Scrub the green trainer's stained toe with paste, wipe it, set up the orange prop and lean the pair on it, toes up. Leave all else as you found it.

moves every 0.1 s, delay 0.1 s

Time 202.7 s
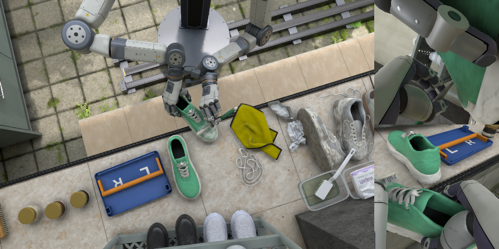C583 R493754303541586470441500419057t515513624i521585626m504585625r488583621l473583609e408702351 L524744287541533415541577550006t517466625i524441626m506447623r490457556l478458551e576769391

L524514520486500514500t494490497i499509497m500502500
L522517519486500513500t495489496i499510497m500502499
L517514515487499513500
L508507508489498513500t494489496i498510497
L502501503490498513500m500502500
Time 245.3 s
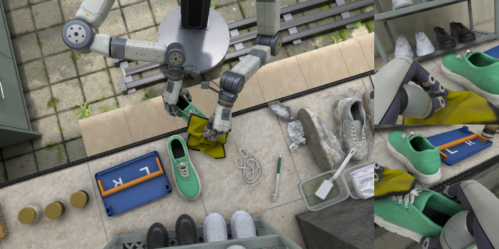C583 R493753303540586470441500419057t516512624i521585626m504584625r487582621l472583609e408702351 L514747272457579456488543589000t517462625i525450626m506451625r490457556l478458551e581758371

L531499536
L528505534
L507504508
L484499480
Rt500529494i499485498l500501500 L471501465e472492471
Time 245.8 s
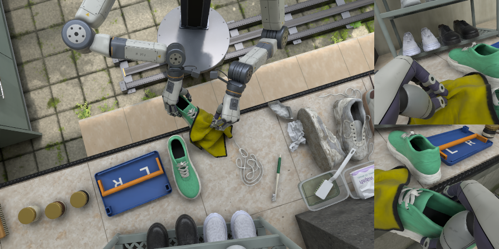C583 R493753303540586470441500419057t516512624i521585626m504584625r487582621l472583609e408702351 L523747283457579456488544589000t517462625i525450626m506451625r490457556l478458551e590761380

L472507467e474492476
L495506489e495497494
Rt498529495 L520500514e519503513
L537501530e535506527
L535507529e534505529
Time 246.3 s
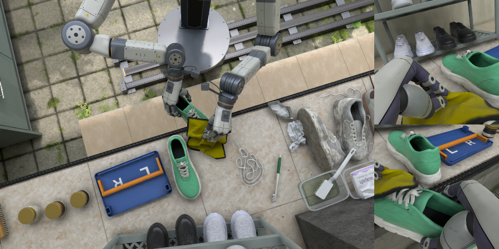C583 R493754303541586470441500419057t515512624i520585626m504584625r487583621l472584609e408702351 L517746274457578455488544589000t517462625i525450626m506451625r490457556l478458551e584759373

L511505506e510501508
L486498483e485496485
L481495481e482496481
L490499492
hold
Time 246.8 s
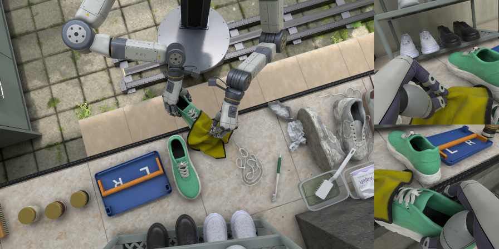C583 R493754303541586470441500420057t516512625i520585625m504584625r487582621l472584609e408702351 L521746276457579456488544589000t517462625i525450626m506451625r490457556l478458551e587759375

hold
hold
Rt498528494i501485499r501495499l500499500 L495505493
L490508485
L486510480
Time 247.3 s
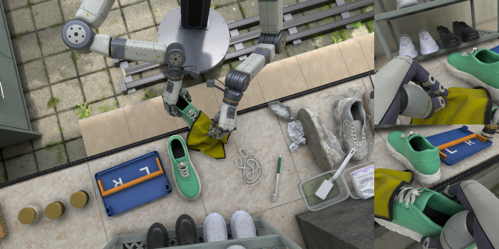C583 R493753303540586470440500420057t516513625i520585625m504584625r487582621l472583609e408702351 L520747275457579456488544589000t517462625i525450626m506451625r490457556l478458551e586759374

L489512482
Rt495528494l500501500 L504508498
L522503516
L532504526
Rt500529494i499487499r500495500l500499500 L532507525
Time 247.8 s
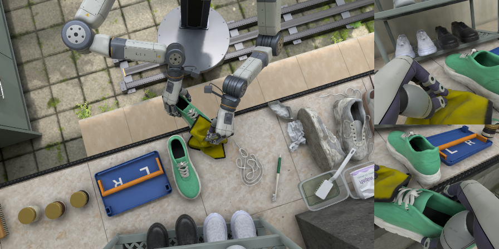C583 R493753303541586470441500419057t513512624i521584626m504584625r488583621l473583609e408702351 L519748272457578455488544589000t517462625i525450626m506451625r490457556l478458551e585758373

Rt504530494i499490499 L513508507
L491506486
L477507473e478494478
L476508473
L494505493
